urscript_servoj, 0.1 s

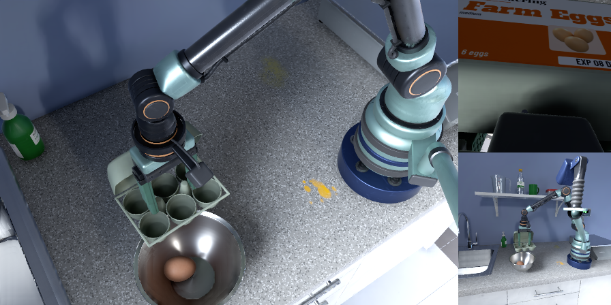R joints -33 22 101 58 74, 355 232 151, 0 0 -100, -65 -76 0, 64. Camera 188 562 786, 13 -55 -82, -98 -22 0
servoj([-0.5785, 0.3781, 1.7619, 1.0060, 1.2840])
rq_move(53)

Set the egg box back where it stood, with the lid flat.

servoj([-0.4704, 0.3472, 1.8060, 0.9928, 1.1933])
rq_move(66)
